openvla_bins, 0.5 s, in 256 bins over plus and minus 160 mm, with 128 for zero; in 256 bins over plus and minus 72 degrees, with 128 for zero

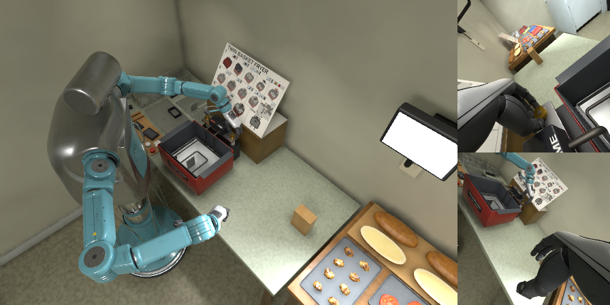R -43 260 1078, 1 62 79, 49 -69 54, 58, tips 15 10 124, 21 84 125, 4 83 125. L 23 -92 1538, 1 62 78, -78 -48 40, 13, tips 15 -31 124, 21 -66 125, 4 -53 124. Base. Camera 2139, -1 -62 -78

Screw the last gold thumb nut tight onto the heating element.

128 128 128 128 128 128 156 128 128 128 128 128 128 128 128 128 129 129 127 129 146 150 0 131 111 114 128 142 119 128 134 125 128 128 128
